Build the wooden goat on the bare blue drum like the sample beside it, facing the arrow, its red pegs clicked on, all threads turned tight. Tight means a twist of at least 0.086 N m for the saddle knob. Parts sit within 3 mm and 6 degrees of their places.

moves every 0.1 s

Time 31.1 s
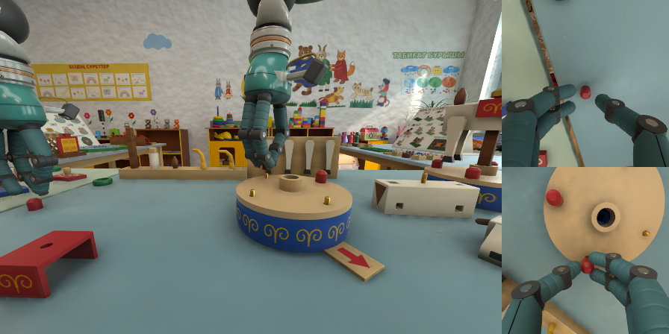C512 R507511322500600500437500422008t500487645i512512646m488512646e577438297 L414521318500600501596501472022t500521645i512481646m488481647e368449259 E506512

R500502500498500502500
R500503500t500501500
R500503500
R499503500i500499500m500499500
R500504500i500500501
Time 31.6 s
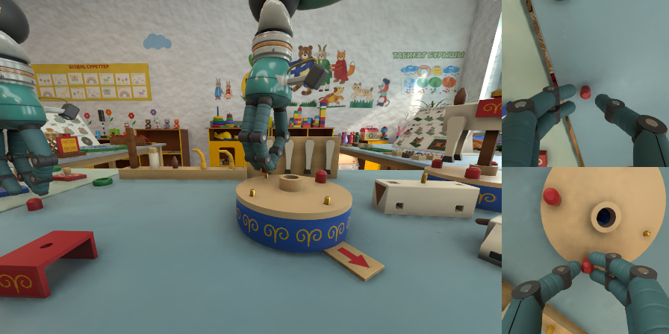C512 R507513322498600498437497422008t500486645i512512646m488512646e577439298 L413521318500600501596501472022t500521645i512481646m488481647e368449259 E506512

R500504500t500501500i500501500
R500503500t500499500m500501500
R500502500
R500502500m500501500
Rt500499500i500501500m500501500
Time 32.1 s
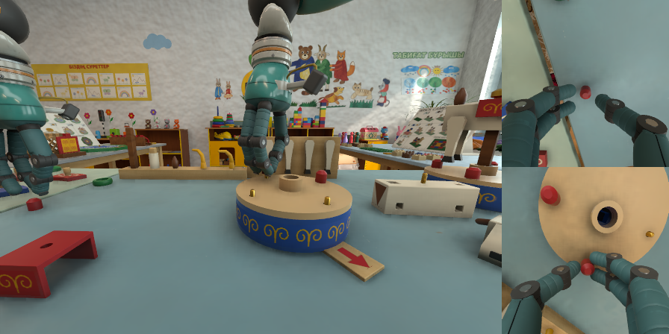C512 R507514322498600498437497422010t500486645i512513646m488513647e577440298 L413521318500600501596501472022t500521645i512481646m488481647e368449259 E506512

Rt500496500i500503500m500504500
Ri500504500
hold
Rm500502500
R500499500
